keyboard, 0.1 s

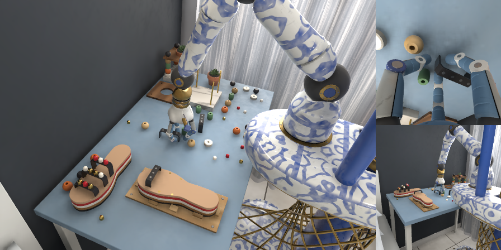R 9 684 738, 0 100 1, -96 -1 27, 29, tips 0 -23 147, 20 11 147, -20 11 147. Base. Camera 1490, 4 65 76, 100 -6 0

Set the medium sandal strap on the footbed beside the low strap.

> x10 thumb 0 1 0 index -1 -1 0 middle 1 -1 0
